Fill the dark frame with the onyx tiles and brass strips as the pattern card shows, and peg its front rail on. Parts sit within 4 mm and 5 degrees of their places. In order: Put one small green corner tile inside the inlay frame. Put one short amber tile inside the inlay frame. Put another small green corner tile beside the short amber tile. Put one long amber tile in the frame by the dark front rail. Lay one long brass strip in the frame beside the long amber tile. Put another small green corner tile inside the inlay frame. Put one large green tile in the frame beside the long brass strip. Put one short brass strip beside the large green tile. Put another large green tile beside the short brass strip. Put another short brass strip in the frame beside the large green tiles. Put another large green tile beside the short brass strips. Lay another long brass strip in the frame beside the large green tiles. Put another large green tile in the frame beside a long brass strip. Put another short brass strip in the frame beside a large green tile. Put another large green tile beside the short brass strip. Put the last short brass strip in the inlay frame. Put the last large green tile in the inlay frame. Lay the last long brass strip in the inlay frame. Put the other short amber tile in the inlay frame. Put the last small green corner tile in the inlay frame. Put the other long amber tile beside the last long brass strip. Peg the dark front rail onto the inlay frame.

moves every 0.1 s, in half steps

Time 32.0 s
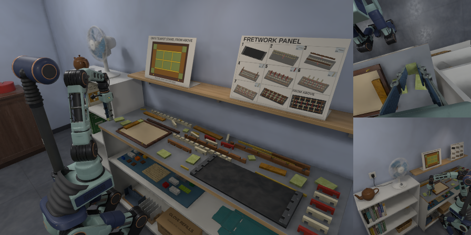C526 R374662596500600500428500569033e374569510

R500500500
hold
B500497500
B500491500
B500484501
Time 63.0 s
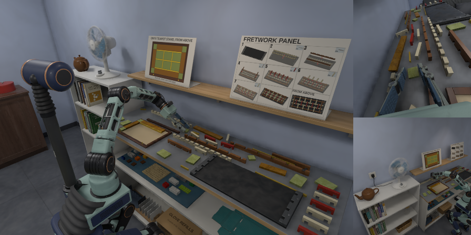C526 R507671562568560458447500415040e420595519

hold
hold
hold
hold
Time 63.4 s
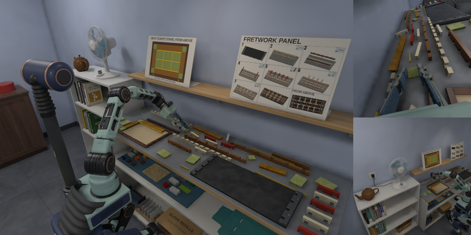C526 R507671562568560458447500415033e420595519

hold
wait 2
R500484500502500498500
R498468500505500495500
R498460498510500490500
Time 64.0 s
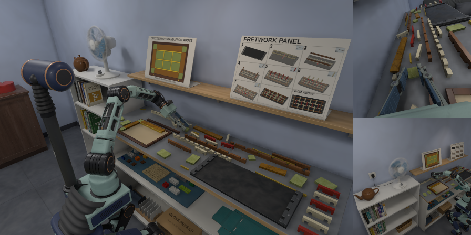C526 R506668562569560459447502415033e419594517

R493460496513502486500
R466460489508506493500
R436464483500508500500
R411478475494514507500
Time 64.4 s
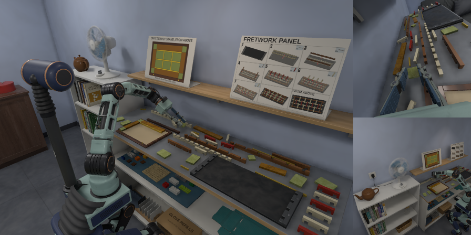C526 R499659560571558460445510417033e414587512

R396496472490520510500
R399512475490520508500
R414524480492516507500
R438524483494514507500
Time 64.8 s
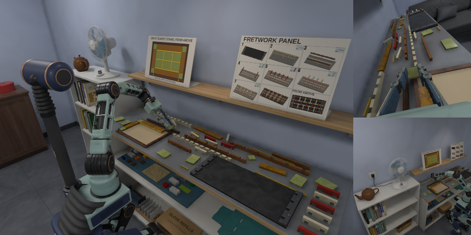C526 R480660555563559450436503423033e409587512

R459518489
R481508494498506502500
R492502498
hold
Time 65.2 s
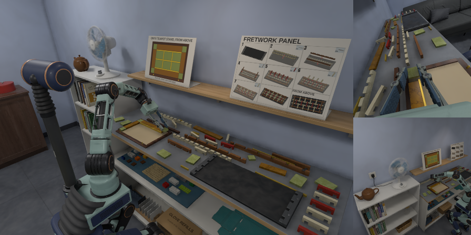C526 R473663553559559445431500427033e408588513

hold
R500512500502498500500
R498522502
R498518502
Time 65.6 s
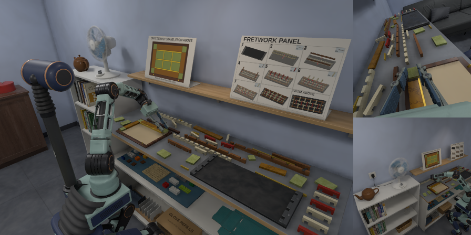C526 R472665553559560446432501427033e408588513

R500512502
R497508504
R495502503
R495498503
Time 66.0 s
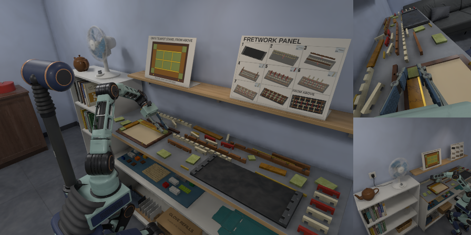C526 R472667554559560446432500427033e407589514

R497498504
R500500502
R500502500
R502506500
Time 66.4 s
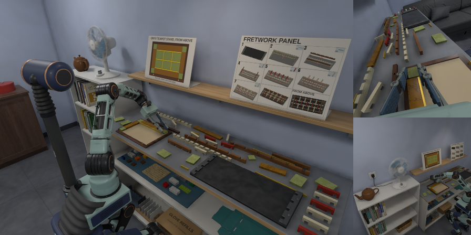C526 R472667554559560446432501427033e407589514

R502508500
R507506506
R510504510
R509504508
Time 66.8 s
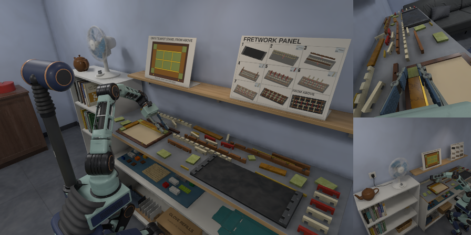C526 R473668555559560446432501427033e408590516

hold
R502502500
hold
hold
R502502500500500500510
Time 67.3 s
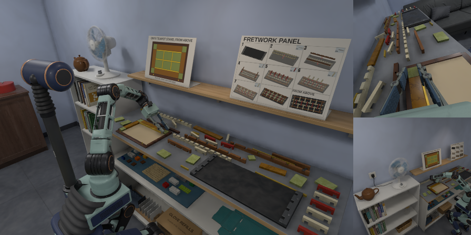C526 R473669555559560445432500427033e408590516

R502502500500500500507
hold
R500500500
R500494500
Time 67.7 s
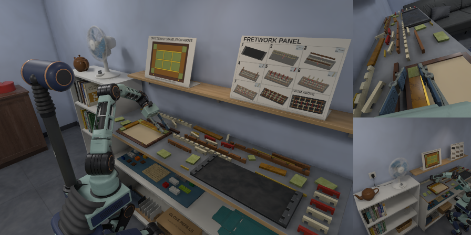C526 R473669556559560445432500427040e408591516

R500482500
R488472508504500503500
R465466519510500510500
R442468531515502515536
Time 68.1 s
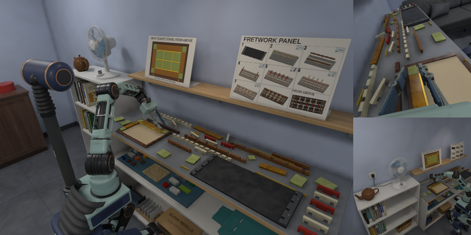C526 R468662559555566449432501427040e408588514

R426476542519502518500
R416488548520502521500e485494493
R412494549522504523500
R412496549524504523500
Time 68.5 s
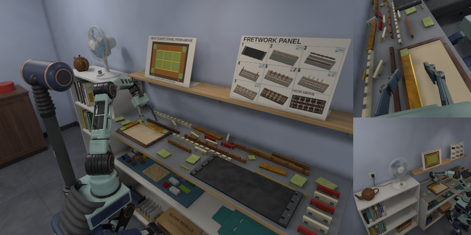C526 R450660569543581460430501429076e405586512

R416500548524504523500
R414500547524504523500
R412500549522504523500
R414500547522504523500
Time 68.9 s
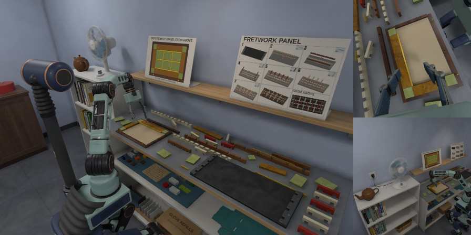C526 R430660580527593474428502431076e404585510

R414502547524504523500
R414504547524504523500
R414508547522502523500
R421514545520502523500
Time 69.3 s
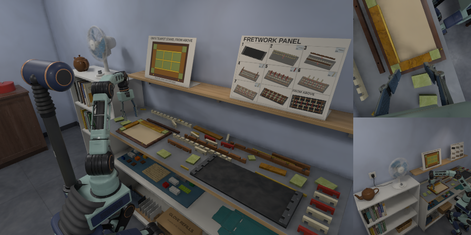C526 R412661591510599489426501433076e403585510

R433520539518504520500
R449522530515504515500
R463518521512502511500
R479510512507500506500
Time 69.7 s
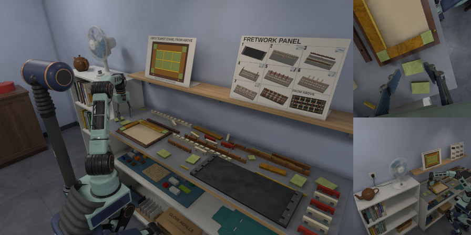C526 R401665597501600499424500435076e403584509

R491504504504500503500
hold
hold
R502502500
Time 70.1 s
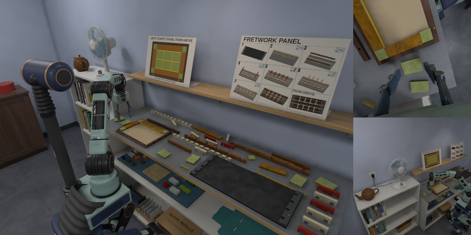C526 R401665597500600500424500435076e403584509

hold
hold
hold
R500502500
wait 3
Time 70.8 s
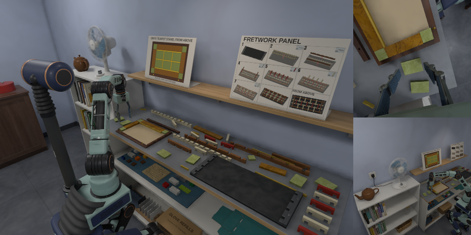C526 R401666597500600500424500435076e403584509

R500514502
R499530504500498500500
R500534502
R500526500
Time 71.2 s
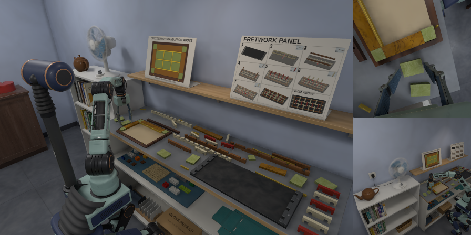C526 R401670598500600500425500434076e403585510

R500518500
R500512502
R500506500
hold
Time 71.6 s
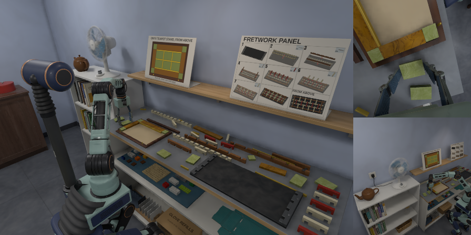C526 R401674598500600500425500434076e403586510

hold
R500500500500500500482
hold
hold
hold
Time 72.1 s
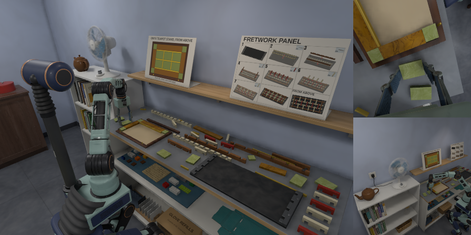C526 R401674598500600500425500434069e403585510

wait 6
R500498500
hold
hold
R500476500
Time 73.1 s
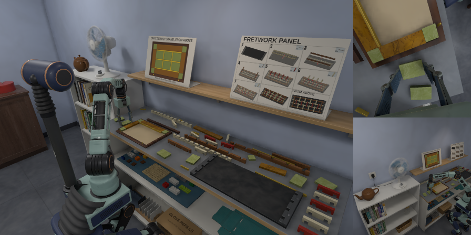C526 R401673598500600500425500434069e403585510

R502454498500502500500
R512452490500518500500
R525462481500536500500
R535468471500552500500e496478471
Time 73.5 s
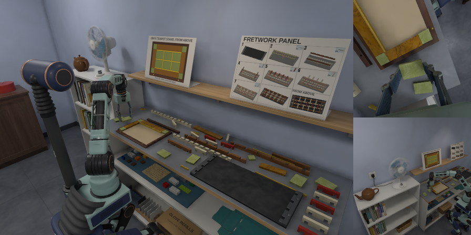C526 R404664596500600500416500445069e403583507

R542472464500562500500
R545482462500568500500
R549492461498570500500
R547498461498568500500
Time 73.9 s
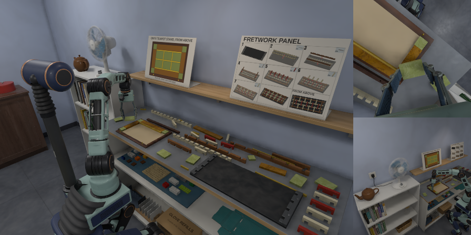C526 R413660587500600500400500492069e403578499

R549500461500570500500
R547504463500570500500
R547510463500568500500
R540516467500556500500
